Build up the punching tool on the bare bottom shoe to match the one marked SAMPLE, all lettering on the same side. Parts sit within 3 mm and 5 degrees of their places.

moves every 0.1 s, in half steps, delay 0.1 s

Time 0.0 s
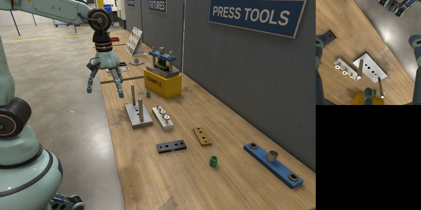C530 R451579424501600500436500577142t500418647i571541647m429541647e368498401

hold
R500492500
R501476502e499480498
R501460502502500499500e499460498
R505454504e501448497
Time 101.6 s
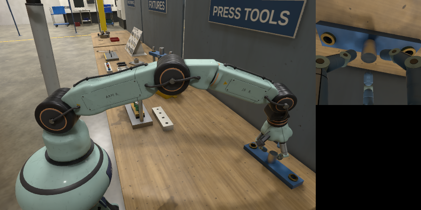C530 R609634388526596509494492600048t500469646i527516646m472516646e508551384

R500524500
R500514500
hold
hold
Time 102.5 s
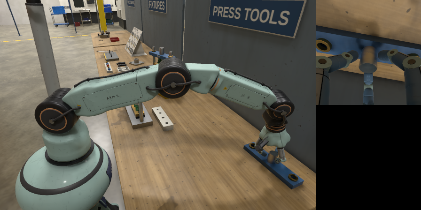C530 R609639388526596509494492600040t500472646i524514646m475514646e509554384

Rt500503500m504498500
Rt500503500i496498500m504498500
Rt500503501i496498500m501500500
Rt500503501i496498500m499500500
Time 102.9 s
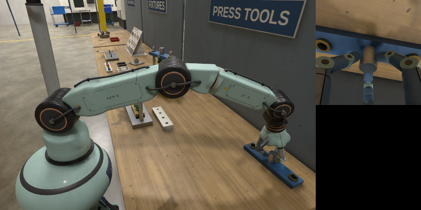C530 R609639388526596509494492600032t500476646i520512646m479512647e509554384

Rt500504501i501500500
Rt500505498i493496497m509495497
Rt500515492i480488488m522487488
Rt500524485i468481477m533481478
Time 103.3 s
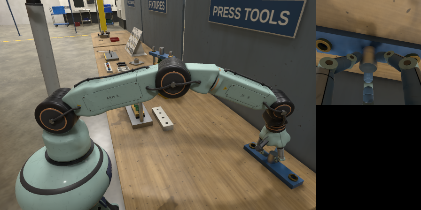C530 R609639388526596509494492600029t500479647i519511646m479512647e509554384

Rt500520489i473484483m527484483
Rt500518491i476486486m525486486
Ri477486486
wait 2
R498480501
R493460504500504500500
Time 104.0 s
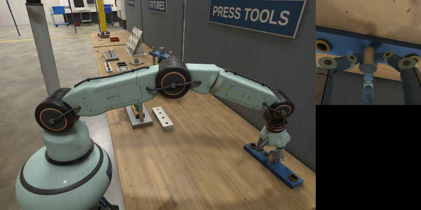C530 R609639388526596509494492600026t500480646i517511646m480511646e509554384

R472440520500518500500t500520489i475485483m526486484
R442428539500536500500t500522487i471484480m528483481
R420436554500550500500t500525486i467483477m530481479
R410452560498556501500t500526485i466483475m530480477
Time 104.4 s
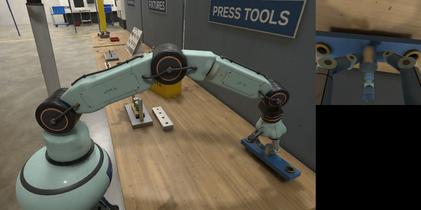C530 R603629392527596506508492599026t500479646i519509646m482512646e503540388

R410462563499558503500
R410462563499558503500
R410460563499560503500
R410460563499560503500
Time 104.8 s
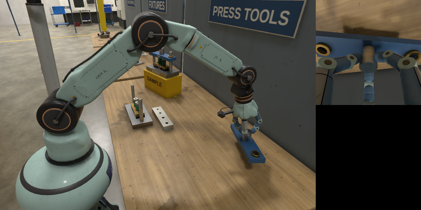C530 R584621405526596494548492587026t500480646i518509646m482512646e490521397

R410460563501560502500
R410462563501560502500
R410462563499560503500m530479477
R411462562499558503500
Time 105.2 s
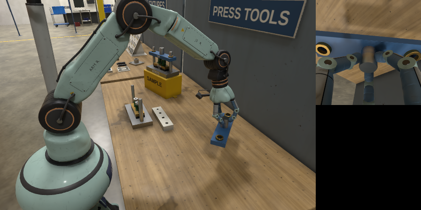C530 R564614418521597485581492558026t500480646i518509646m482512646e479511404

R411462562501558502500
R411462562501558502500
R410462563502560503500
R412462564501560502500
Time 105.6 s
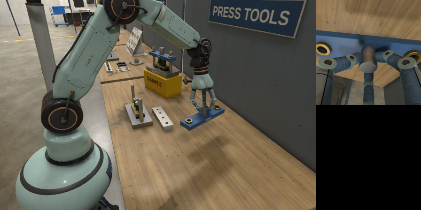C530 R545607431512597478598492518026t500479646i518509646m482511646e469505410

R411462562501560502500i466484475m530479477
R411462562501560502500
R411462562501560502500
R412460564501558502500
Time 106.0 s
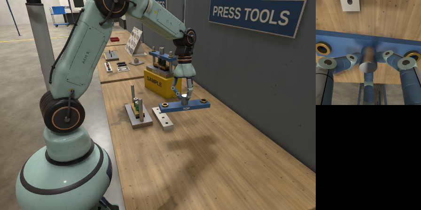C530 R526600444502597476596492474025t500479646i518509646m482511646e461501413

R410460563503560501500
R411462562503560501500
R413462561501558502500
R413462561501558502500
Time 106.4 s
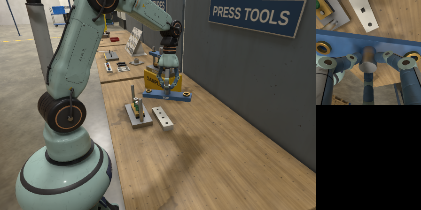C530 R506593458492598479576492435025t500479646i518509646m481511646e453498414

R411462562501558502500
R409464561501560502500
R410470563502560499500
R411480562502560499500t501526485m530478477
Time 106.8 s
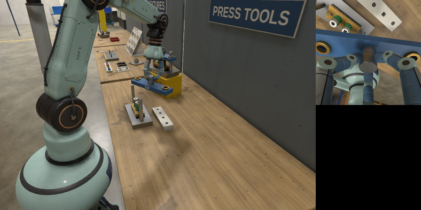C530 R487586471485598485541493409025t500479646i518509646m481511646e446496415

R420506554501552502500
R434534546501544502500
R461544529501526502500
R486536511501510502500
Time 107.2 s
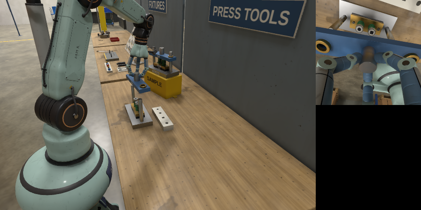C530 R470588483481598493503493400025t500479646i517510646m481510646e442495416

R498518501t501526484i469482476m532481477
hold
hold
Rt501526485i470480477m533482477
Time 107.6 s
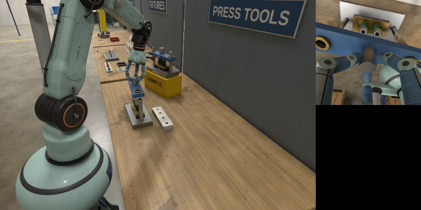C530 R468594484480598494498493400025t500479646i516511646m480509646e442496418

R500496500
R502502499501496502500
R503508498501492502500
R503510498503490501500
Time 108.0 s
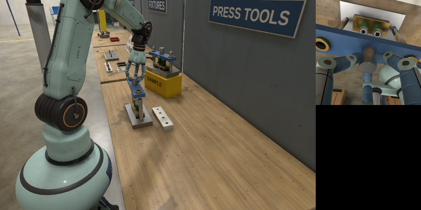C530 R468595484480598494501494400025t500479646i516510646m480509646e443496419

R502510499503492501500
hold
R501496497500498500500
Rt501527485i470480476m533483477
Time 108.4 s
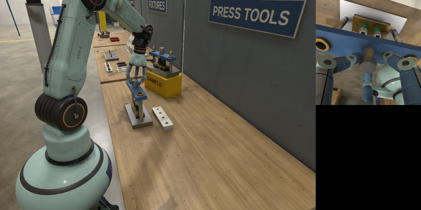C530 R468598484480598494505495400025t500479646i516510646m480509646e443496420

hold
R500494500
R500494500500502500500
R500496500497504499500
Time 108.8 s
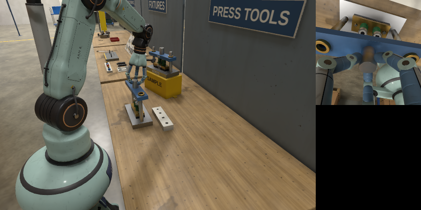C530 R468598484480598494506495400025t500479646i517509646m481511646e443496420

R500498500
R500502500500502500500t501527485i468482476m530480477
R499504498500502500500
R499506498t501527484
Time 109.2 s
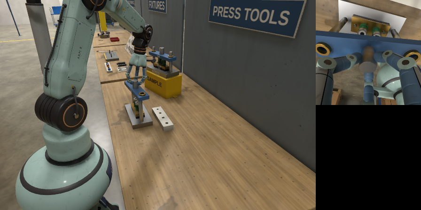C530 R468598484480598493504494400025t500479646i518508646m482511646e444497420

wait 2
R499498498
R499492498
R499488498
R500484500t501527484i467483476m529480478
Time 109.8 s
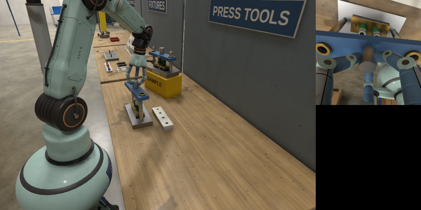C530 R468599484480598493503493400025t500479646i518508646m482511646e444497420

Rt501527484
Rt501527484
Rt501527484m529480478
Rt501527484
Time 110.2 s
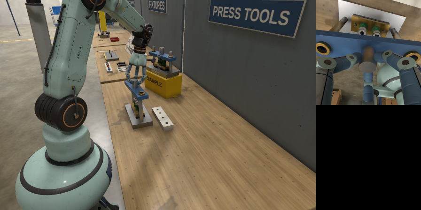C530 R468597484480598493503493400025t500479646i518508646m482510646e443496420

Rt501527484
R500494500500504500500t501527484
R500494500502508499500t501527484
R499494498501510497500t501527484
R499494498499510498500t501527484
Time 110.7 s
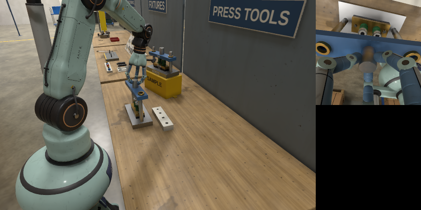C530 R468597484480598494499494400025t500479646i518508646m482510646e443496419

R499494498500510500500t502527484m529479479
R502496499500508500500t502527484
Rt502527484
R500494500500502500500t502527484
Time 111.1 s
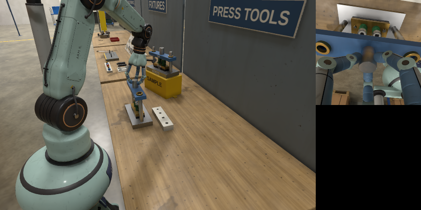C530 R468597484481598495493493400025t500479646i517509646m481510646e443496419

Rt502527484
Rt502527484
Rt502527484
Rt502527483
R499496498t502527483m529479478
R499498498502498499500t502527483
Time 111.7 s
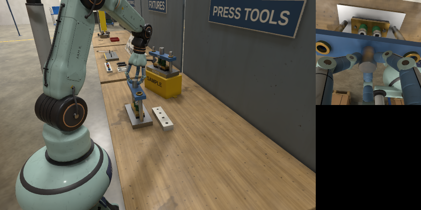C530 R468597484480598495492493401025t500479646i517509646m481510646e443496419

Rt502527484
R502496499500498500500t502527484
Rt502527484i467483475
R500496500t502527484
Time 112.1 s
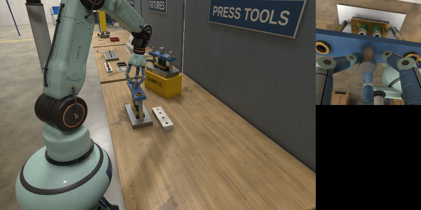C530 R468598484481598495493494400025t500479645i517509646m481510646e443496419

Rt502527484
Rt502527484
Rt502527484
Rt502527484i468482475
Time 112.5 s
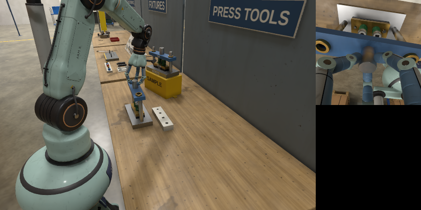C530 R468598484481598495493494400025t500479645i517510646m480509646e443496419

Rt502527484m529481479
R501494497500498500500t502527484i468481475
R501494497500496500500t502527484
R502494499501494502500t502527484
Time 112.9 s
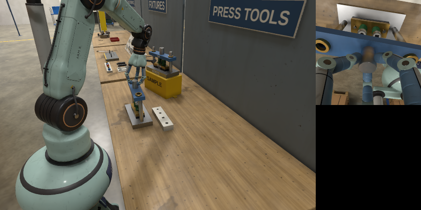C530 R468598484481598495494494400026t500479645i516510646m480509646e443496419

R500496500501492502500t502528484
R502498499498492501500t502528484
R500500500t502527484
R500500500t502527484
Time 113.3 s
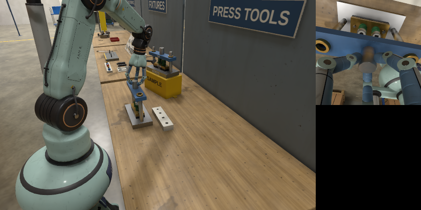C530 R468599483480598493500493400025t500479645i516510646m480509646e443496420

R500498500t502528484
Rt502528484i469480475m530482479
Rt502528484
Rt502527484
R500496500t502527484
R500508500t502528484
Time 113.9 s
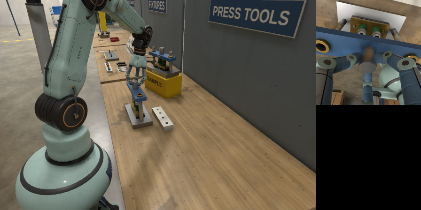C530 R468599484480598493500493400025t500479645i517509646m480510646e444497420

R500520500t502528484
R501526497t502527484
R502528499t502527484
R500528500t502527484
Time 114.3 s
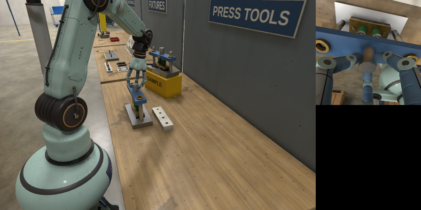C530 R468604484480598493499493400025t500479645i517509646m480509646e445498422

R500528500t502528484
R499522498t502528484
R500518500t501521489i475484483m523486486
R500508500t500508497i491494495m508495496
